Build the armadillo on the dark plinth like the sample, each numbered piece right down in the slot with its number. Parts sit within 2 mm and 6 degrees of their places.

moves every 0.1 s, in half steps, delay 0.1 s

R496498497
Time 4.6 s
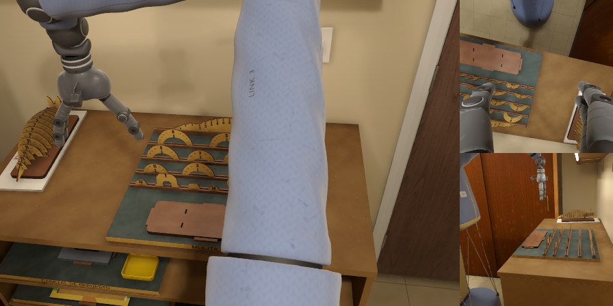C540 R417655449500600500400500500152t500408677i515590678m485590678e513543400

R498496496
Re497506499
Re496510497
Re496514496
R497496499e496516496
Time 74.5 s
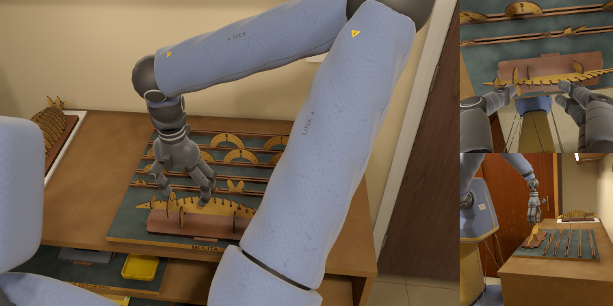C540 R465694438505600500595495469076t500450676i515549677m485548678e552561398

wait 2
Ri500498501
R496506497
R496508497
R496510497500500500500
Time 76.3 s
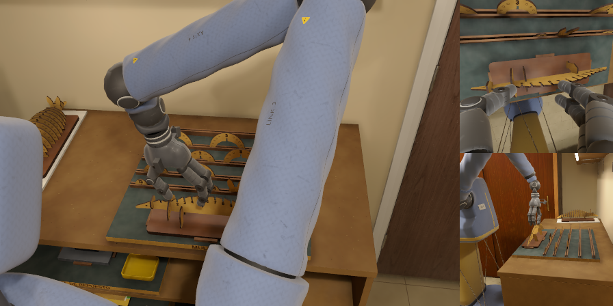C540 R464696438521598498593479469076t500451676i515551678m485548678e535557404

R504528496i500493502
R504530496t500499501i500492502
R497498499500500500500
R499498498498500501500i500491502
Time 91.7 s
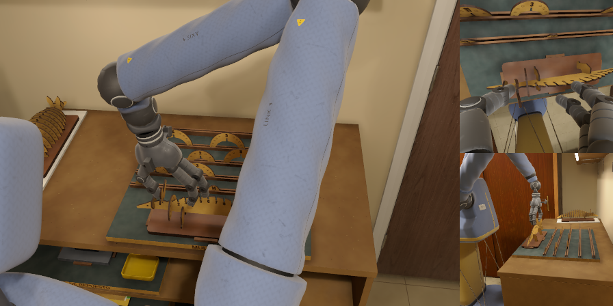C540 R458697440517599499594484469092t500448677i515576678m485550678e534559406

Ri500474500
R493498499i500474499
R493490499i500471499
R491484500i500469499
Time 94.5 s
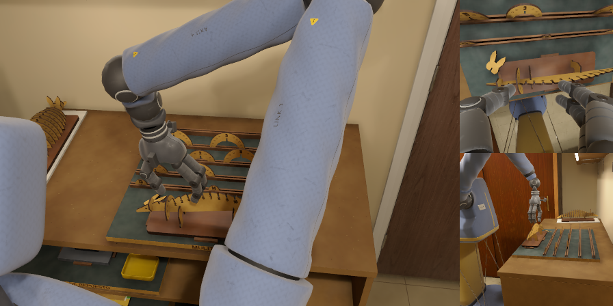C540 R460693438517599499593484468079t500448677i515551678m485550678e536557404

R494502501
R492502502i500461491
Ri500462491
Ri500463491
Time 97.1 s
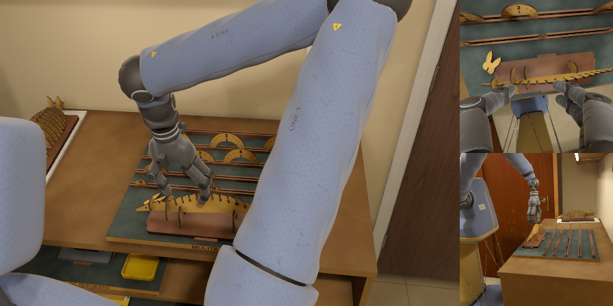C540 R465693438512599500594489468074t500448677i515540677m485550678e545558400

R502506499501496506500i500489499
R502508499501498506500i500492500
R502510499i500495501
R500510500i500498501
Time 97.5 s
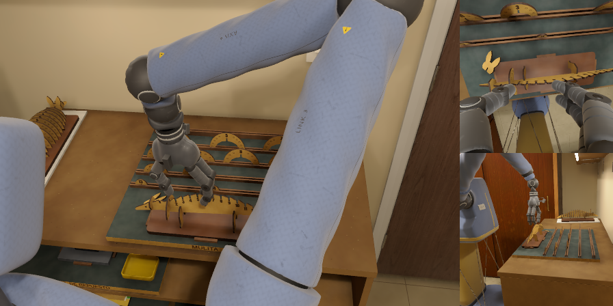C540 R466694437510600500594491468074t500448677i515539677m485550678e548559399

R496506500i500498501
Ri500500502
Ri500502502
R497506499i500503502
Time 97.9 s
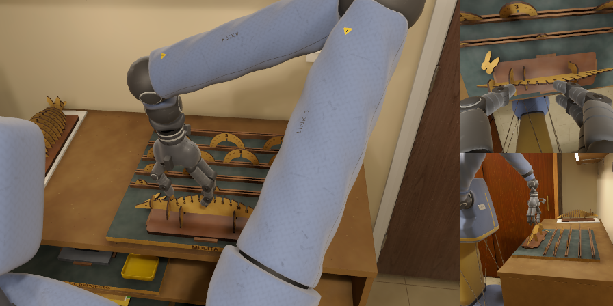C540 R466694437510600500594491468075t500448677i515541677m485550678e549560399

Ri500505502
Ri500506502
Ri500508502
Ri500509502
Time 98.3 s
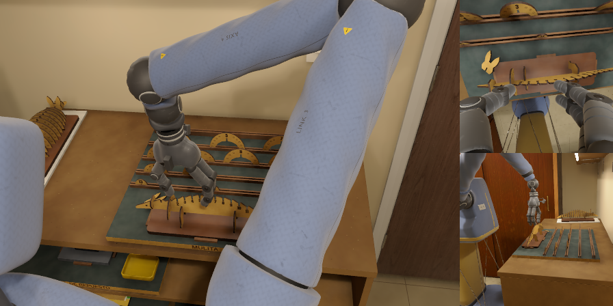C540 R466694437510600500594491468075t500448677i515542677m485550678e549560399

Ri500510502
Ri500511502
Ri500511502
Ri500511502
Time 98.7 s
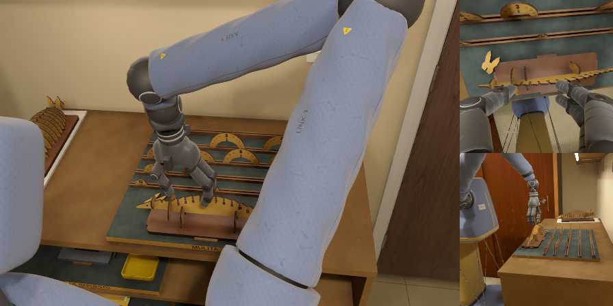C540 R466694438509600500594491468077t500448677i515546678m485550678e549560399

Ri500511502
R500506496i500512502
R499506494i500512502
R499504494i500513501
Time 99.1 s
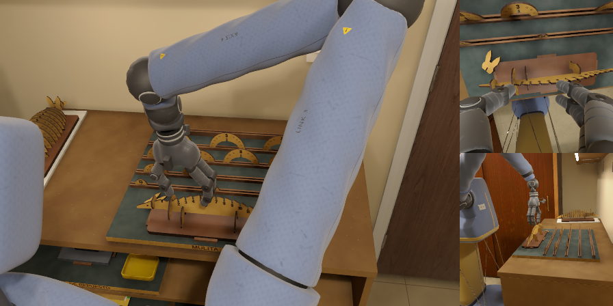C540 R466694437509600501595491469078t500448677i515547678m485550678e549560399

R499504494
R500500496i500513501
R500496496i500514501
R500492496
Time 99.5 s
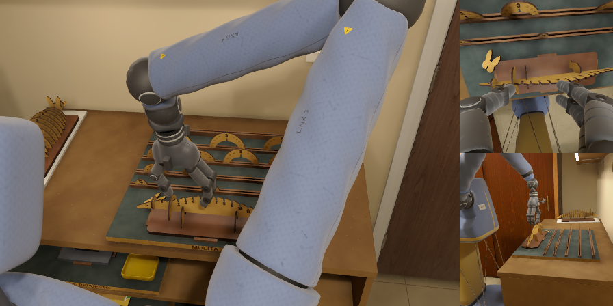C540 R466694437509600501595492469078t500448677i515548678m485550678e549560399

R499490498501504502500i500514500
R496488500501510502500i500514500
R491486504501518502500i500503499e499498498
R482486509501532502500i500492499e491498504
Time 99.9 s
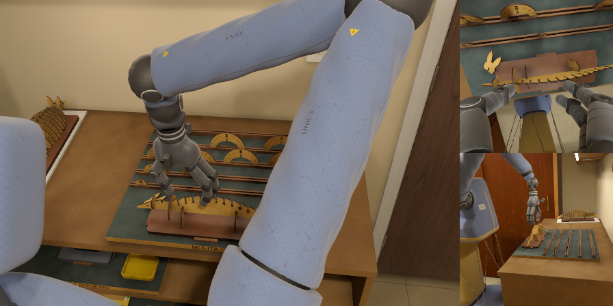C540 R466692437508600501593493464085t500448677i515561679m485550678e551560398

R475488513500544500500i500490499
R470490517503558501500
R467492523503568501500i500496500
R465492524503576501500e482518527
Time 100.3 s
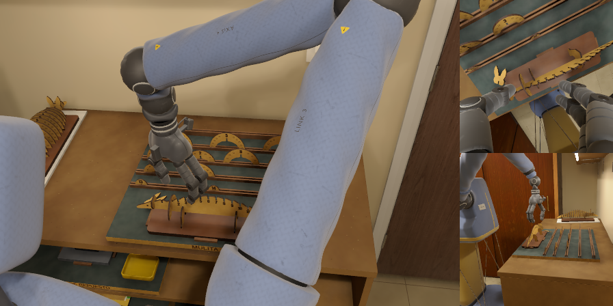C540 R460690441507600499574494433080t500448677i515552678m485550678e548560400

R462492526503580501500e481516525
R460494522504580503500e484520526
R461496524504580503500e485524528
R462496526504582503500e485526528
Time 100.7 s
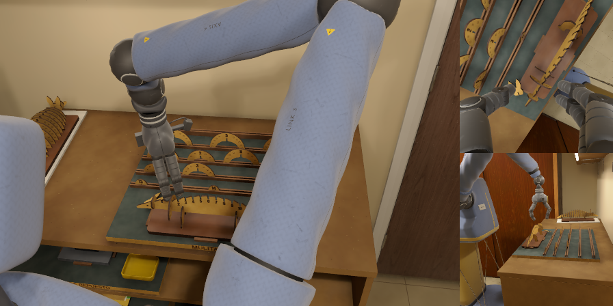C540 R453689446505600497523496403079t500448677i515550678m485550678e543563406

R461498524504582503500e485528528
R462498526503582501500e484526526
R461498524503580501500
R461498524504578503500
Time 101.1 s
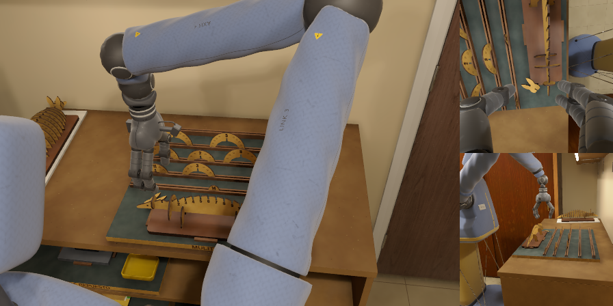C540 R445689452502600497463498407079t500448677i515550678m485550678e539568411

R464498522505576502500
R469498518503566501500e483518520
R474498515503554501500e477494507
R479500511503540501500e476480496
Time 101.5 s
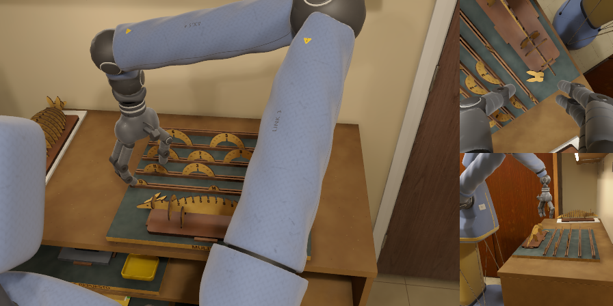C540 R438689457501600499421500439079t500448677i515550678m485550678e535573416

R485498505503528501500e486488498
R492498502501516502500e496500502
R496498502e502506504
R497500499500502500500
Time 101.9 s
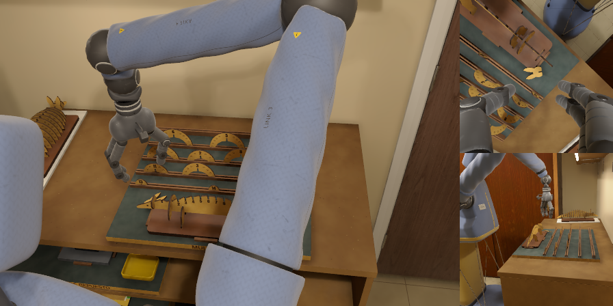C540 R435689459500600500411500454079t500448677i515550678m485550678e531570416

hold
hold
hold
hold
hold
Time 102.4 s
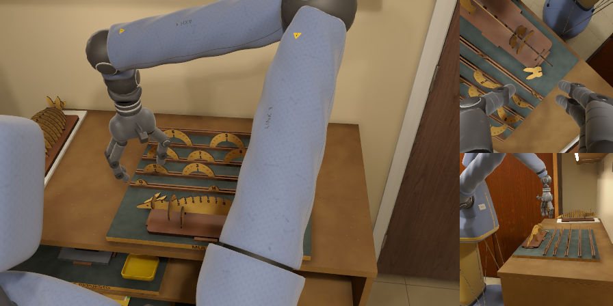C540 R435690459500600500411500455079t500448677i515550678m485550678e531570416

hold
Rm500501500
Rt500493502i500507502m500507502
Rt500483504i500520503m500517503
Rt500468502i500527502m500532502
Rt500471499i500526499m500532498
Ri500522497m500522497
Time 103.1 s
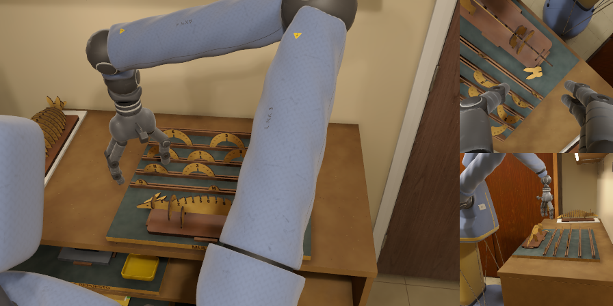C540 R435690459500600500411500455116t500430680i515569681m485568681e531570416

Rt500488496
hold
Rt500497499
R497498499t500506500i500495500m500495500
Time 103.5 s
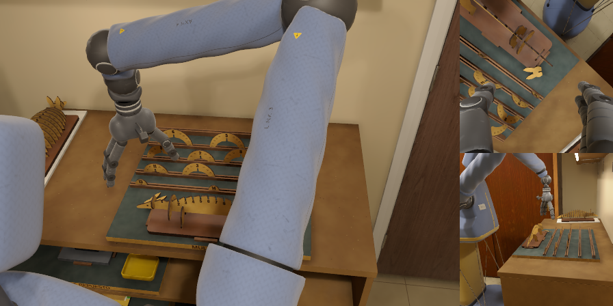C540 R435690459500600500411500455152t500408676i515590678m485590678e531570416

R494502501497498495500t500513501i500488500m500488500
R488508504494496487500t500512500i500489500
R481516507488496481500t500510499i500490499m500490499e408476513
R479518508487496478500t500507499i500490499m500490499e383466507
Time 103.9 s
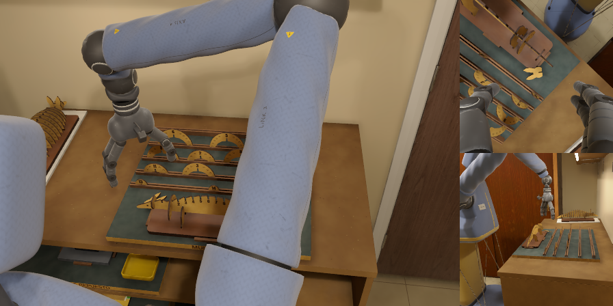C540 R434690459504600498411502454138t500419677i515579679m485579679e526569418

R483514506490496480500t500506500i500489500m500489500e401478507
R490508503496496487500t500506500i500488500m500488500
R497504499496498493500t500507500i500488500m500488500
R499500498499500498500t500507500i500488500m500488500
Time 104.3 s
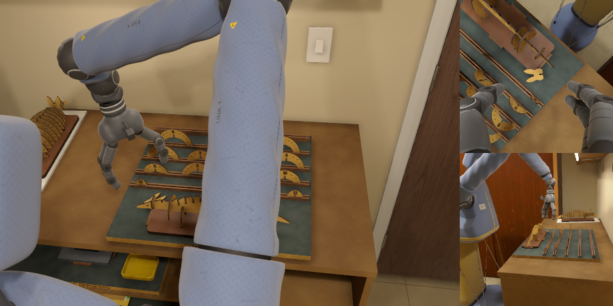C540 R432694461517598490414510451116t500428677i515566678m485566678e506564419

Rt500508500i500488500m500488500
Rt500508500i500488500m500488500
Rt500509500i500488495m500488495
Rt500509500i500488489m500488489
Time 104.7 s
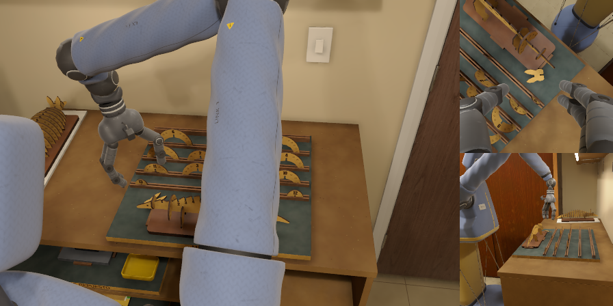C540 R432694461518598490414511450092t500437677i515551678m485551678e505564419

Rt500510500i500487483m500487483
Rt500510500i500496493m500496493
Rt500512492i500497493m500497493
Rt500512487
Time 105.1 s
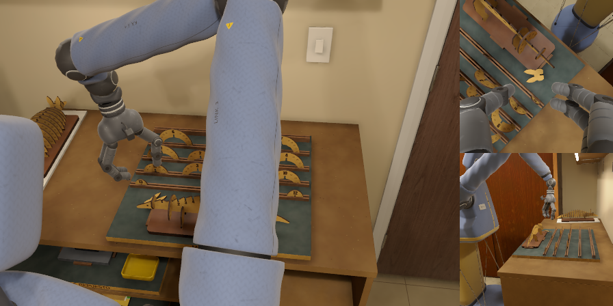C540 R432694461518598490414511450064t500449677i515536664m485536663e505564419

Rt500511484
Rt500509495i500496498m500496498
Rt500497504i500500499m500500499
Rt500499501m500501500
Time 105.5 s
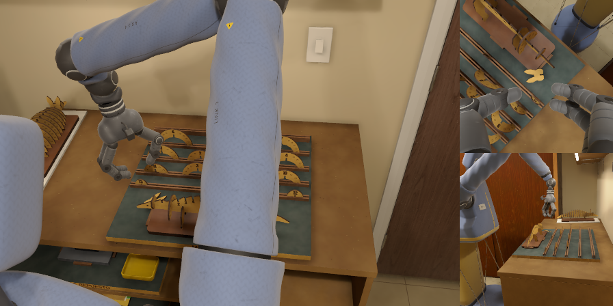C540 R432694461518598490414511450047t500464662i515534660m485534660e505564419

R499502498t500501495i500501500m500500501
R499510498t500507496i500496499m500496499
R503526496t500500498i500500501m500501500
R507546492t500499498m500502500
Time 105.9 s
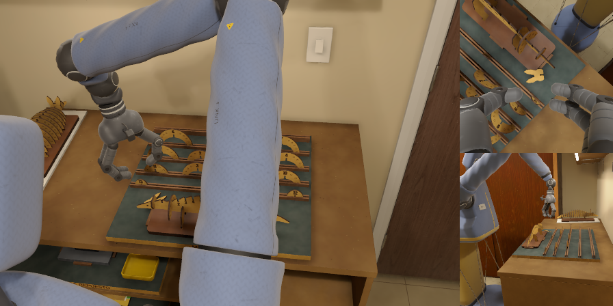C540 R432695461518598490414511450045t500465661i515533659m485533660e505565420

R509560491
R512564492e505540524
R512562492i500501500e504538521
R509558491500500500500e504538521
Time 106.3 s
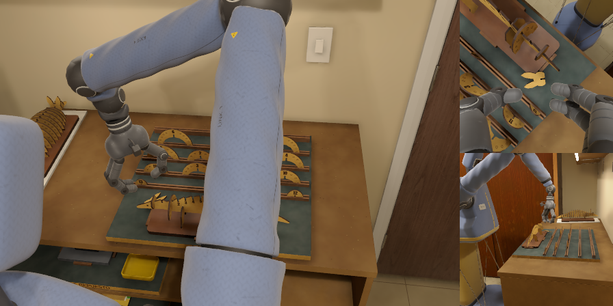C540 R434708460518598489414511450047t500464659i515534660m485535660e507572424

R507546492
R504526496500500500500
R500510496
hold
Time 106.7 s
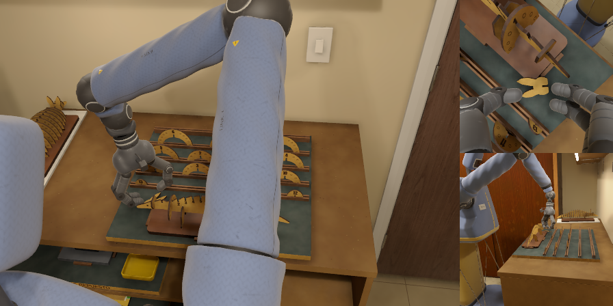C540 R436718458518598489414511450048t500464659i515535660m485535660e508578427

hold
R497498499
hold
hold
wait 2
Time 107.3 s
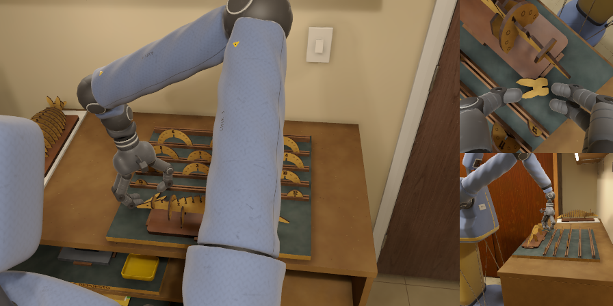C540 R436718458518598489414511450048t500464659i515535660m485535660e508579427

R499498498501500502500
R499500498500500504500
R500504496501500506500
R500506496502502508500
R500508496501502506500
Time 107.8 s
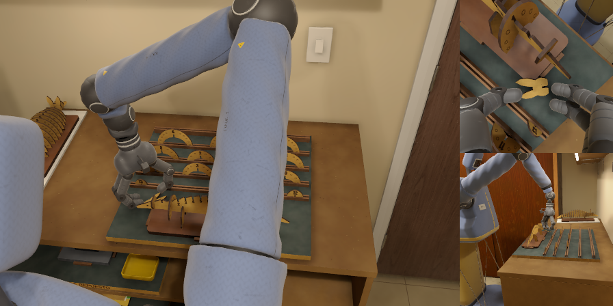C540 R437719458516598490414508450048t500464659i515535660m485535660e511579427

R501510497500500504500
R499510498
R497508499
hold
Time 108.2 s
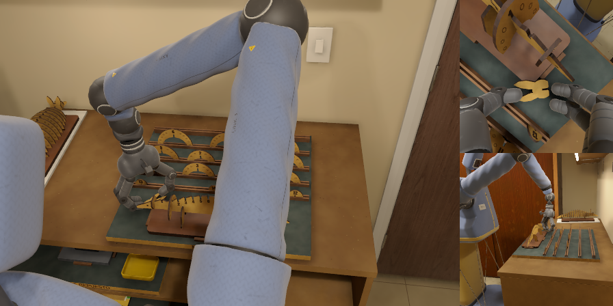C540 R437721458512599490413505451048t500464659i515535660m485535660e515582428

R497500499
R499498498
hold
hold
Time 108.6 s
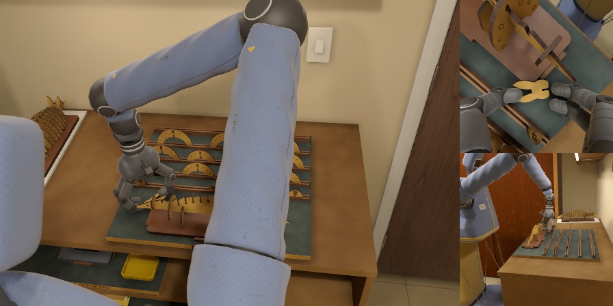C540 R437722458512599490413505451048t500464659i515535660m485535660e515582428

hold
Rt500504500i500495500m500495501
hold
Ri500495500m500495500
Rt500506500i500495500m500494500
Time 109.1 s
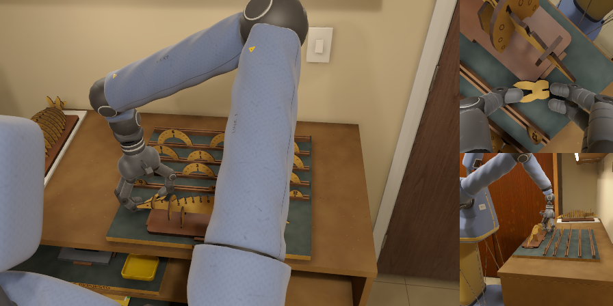C540 R437722458512599490413505451042t500467659i515531660m485532661e515582428

Ri500495500m500494500
Rt500500499i500500499m500495500
Rt500500499i500499499m500499499
Rt500502498i500497498m500498498
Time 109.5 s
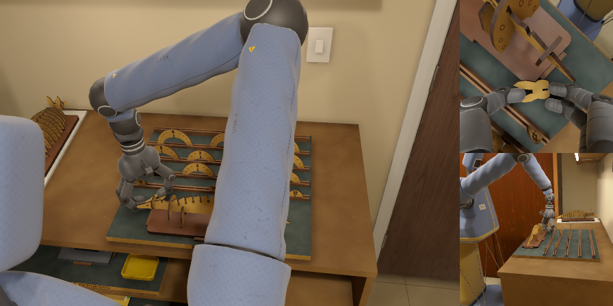C540 R437722458512599490413505451035t500470659i515529661m485526661e515582428

Rt500504498i500496499
Rm500498499
Rm500498499
Rm500497499
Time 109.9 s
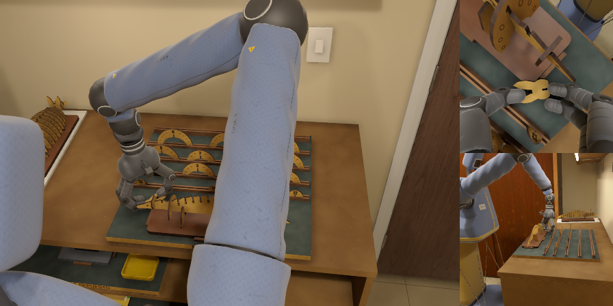C540 R437722458512599490413505451034t500470658i515528660m485526660e515582428

Rt500503500
hold
hold
hold
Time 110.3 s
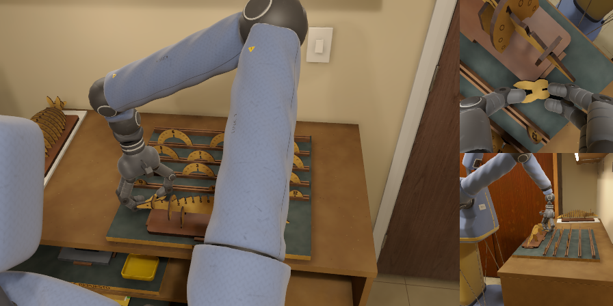C540 R437722458512599490413505451034t500471658i515528660m485526660e515582428

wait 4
R497498499
R497494499
R496488500
R495484503m500498500
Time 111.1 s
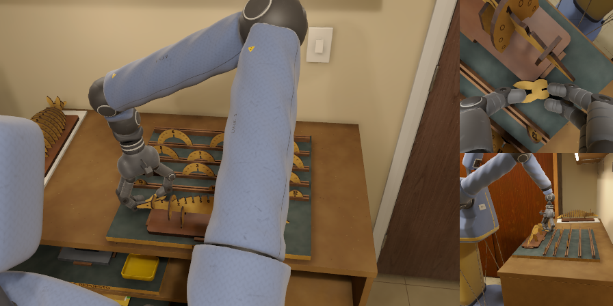C540 R437722458512599490413505451031t500472658i515527659m485525660e515582428

R495482503i500498500
R494482501
R496486500t500502499i500497499m500498499
R496490500
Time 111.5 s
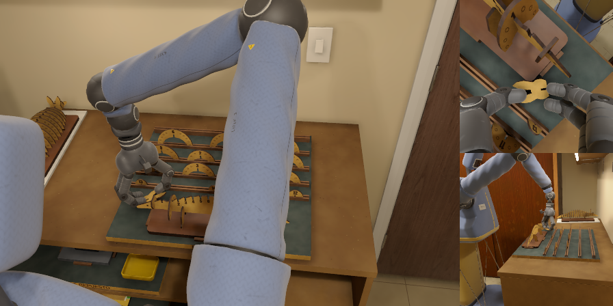C540 R436718459512599490413505451031t500472659i515526660m485524660e514580427

R497494499
hold
hold
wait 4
R497490499
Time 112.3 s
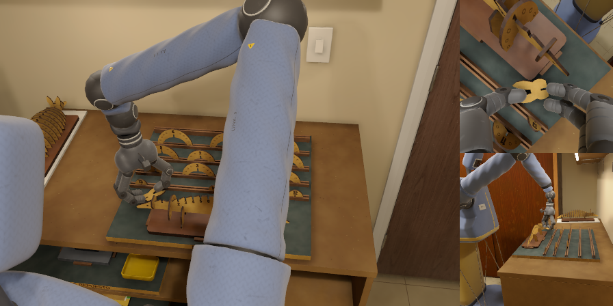C540 R436717459512599490413505451031t500472659i515526660m485524660e514580427

R497482499e499488494
R499462498e502474486
R498442496
R498428496
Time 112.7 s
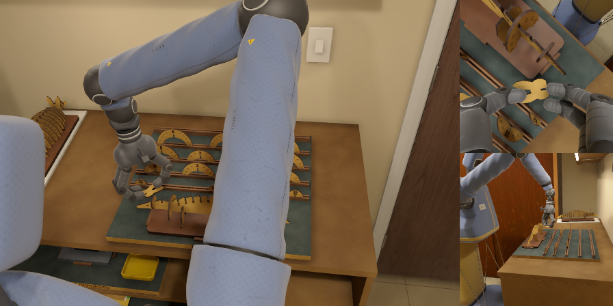C540 R436712459512599490413505451031t500472659i515526660m485524660e514577425

R499424498
R497422499e502458472
R497424499t500503499m500497500e499458471
R496436497i500497500m500498500e499466476
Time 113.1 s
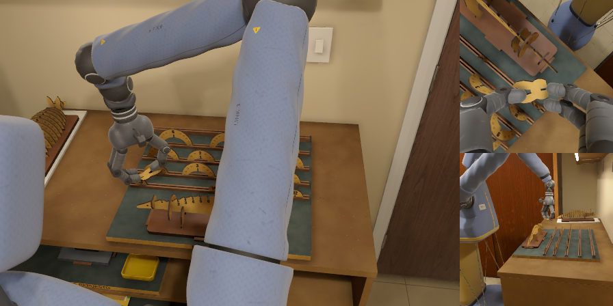C540 R436696459512599490413505451031t500472659i515526660m485524660e516568419

R498450496e498476483
R502472499m500498499
R504488498500502500500
R510498497
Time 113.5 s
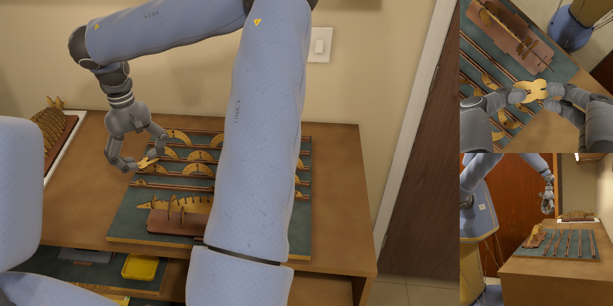C540 R436687459512599490413505451031t500472659i515525660m485524660e516561414

R518498496500504500500
R528498493502506499500
R538498490502508499500
R550498488502510499500
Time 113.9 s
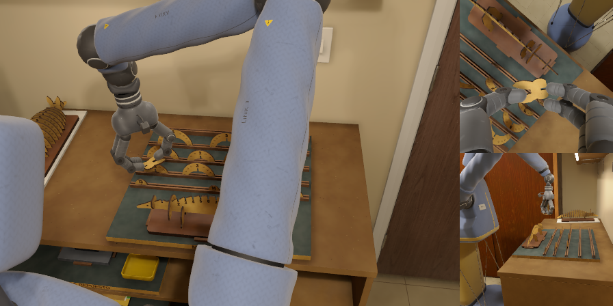C540 R441687458511599490411506454031t500472659i515525660m485524660e520562413

R561498487503512501500e562502480
R573498486503514501500e573502472
R583496483503516501500e580506469
R592498483503518501500e589508462
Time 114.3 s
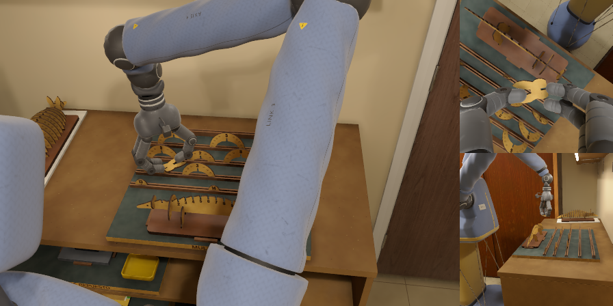C540 R456687455510599491407506463031t500472659i515525660m485524660e534562409

R598498482503518501500e590510457
R602498480502518499500e593512453
R604498479502520499500e592514447
R605498481504520500500e590516444
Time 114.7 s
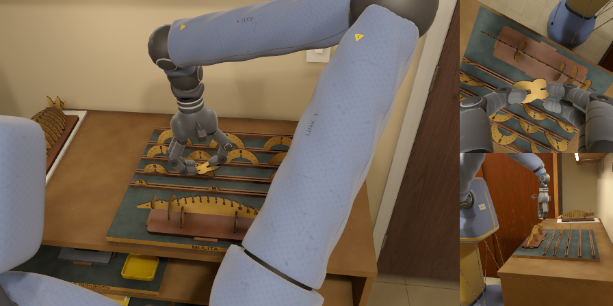C540 R478687451507599492403505476031t500472659i515525660m485524660e554563399

R603498482504520500500e589518440
R604498479502520499500e583518438
R604498479502520499500e580522436
R605496481504520498500e578524432
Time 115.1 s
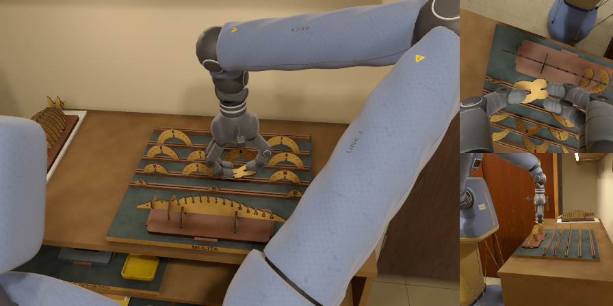C540 R502687448505600494400504492031t500472659i515525660m485524660e573567385

R605498481504520500500m500497499e575526431
R605498481504518500500i500497499e571528431
R602496480504518498500t500504499e566530431
R604498479502520499500t500505498i500496498m500496498e562534431
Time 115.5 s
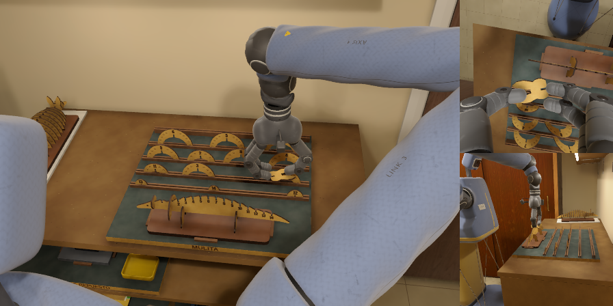C540 R525687444503600496400503506030t500472659i515525660m485524660e590572369

R605498481502520499500e559536430
R603498482504520498500i500496499e555538430
R602498480504520498500e550538430
R598496482504518498500e546538435
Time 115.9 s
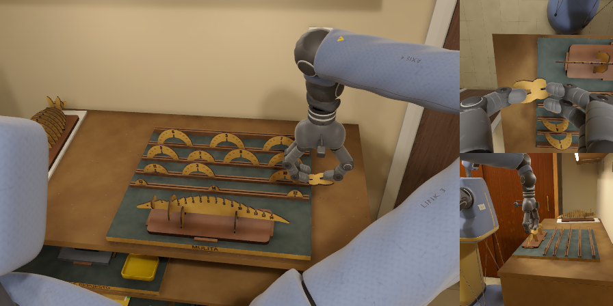C540 R548688440502600498402502521030t500472659i515525660m485524660e603580353

R595496484504518498500e539536440
R584496485502516499500e534534447
R575496485502514499500e529532454
R563496488501512497500e522526464
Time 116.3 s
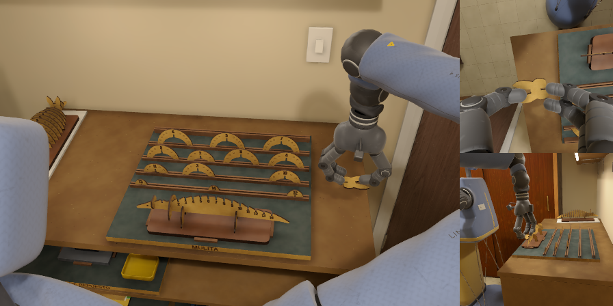C540 R568687436500600500406500534030t500472659i515525660m485524660e612587339

R553498489501512497500e517522471
R539496494502508499500e513516476
R529496495502506499500e509512482
R520496495501504497500e505506488
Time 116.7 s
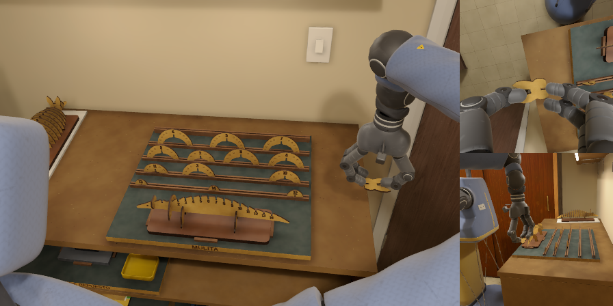C540 R580688434500600501409500540030t500472659i515525660m485524660e616592332

R512500496501502497500e504506494
R504522498e506514499
R499550498e509526504
R497586499e513538509
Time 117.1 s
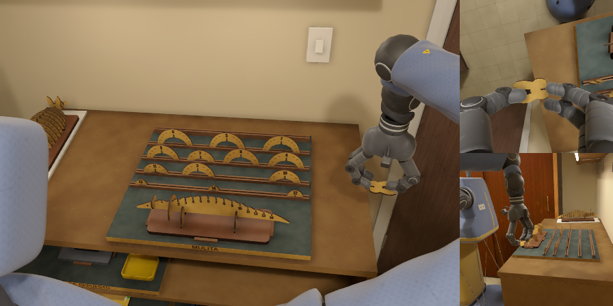C540 R582691434501600501409501542030t500472659i515525660m485524660e616593331

R497612499e514548515
R496622500e513550518
R496620500e513552521
R496588497e514552511
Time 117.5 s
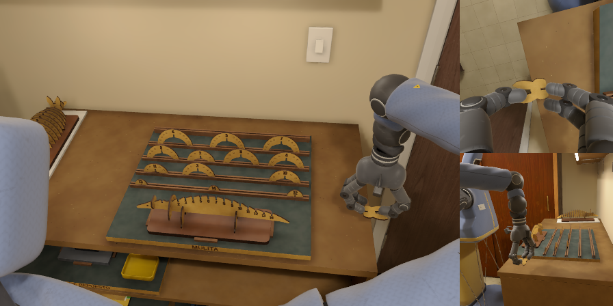C540 R582716434502600501409501542030t500472659i515525660m485524660e618601335

R496550497e514550502
R496520497e510534497
hold
hold
